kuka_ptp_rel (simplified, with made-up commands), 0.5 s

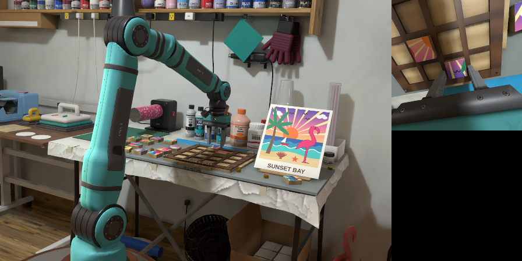R joints -15 6 110 0 64 -11, 662 158 63, 0 0 -100, -43 90 0, 52. Camera -438 -1140 440, 59 78 -19, 80 -60 5

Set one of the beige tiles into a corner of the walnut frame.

PTP_REL {A1 -8.27, A2 -0.36, A3 -0.63, A4 -0.05, A5 0.94, A6 -24.26}
GRIP(57.8)
